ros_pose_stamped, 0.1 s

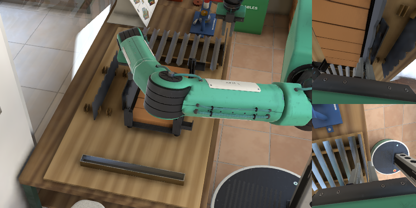R 372 -325 121, 0 0 -100, -100 -9 0, 20. L 633 39 136, 3 -38 -93, 100 8 -1, 4. Base. Camera 252 1129 1121, 19 -68 -71, -96 -29 2
right_pose: {position: {x: 0.3722, y: -0.3251, z: 0.1208}, orientation: {x: -0.739, y: 0.674, z: -0.003, w: 0.000}}
right_gripper: {position: 0.0196}
left_pose: {position: {x: 0.6334, y: 0.0389, z: 0.1363}, orientation: {x: 0.665, y: 0.721, z: -0.133, w: 0.141}}
left_gripper: {position: 0.0039}
base: {forward: 0.0000, left: 0.0000, turn_left: 0.000}

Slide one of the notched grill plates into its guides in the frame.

right_pose: {position: {x: 0.3717, y: -0.3250, z: 0.1210}, orientation: {x: -0.739, y: 0.674, z: -0.003, w: 0.000}}
left_pose: {position: {x: 0.6335, y: 0.0400, z: 0.1124}, orientation: {x: 0.665, y: 0.721, z: -0.133, w: 0.141}}
left_gripper: {position: 0.0000}
base: {forward: 0.0001, left: 0.0001, turn_left: 0.000}
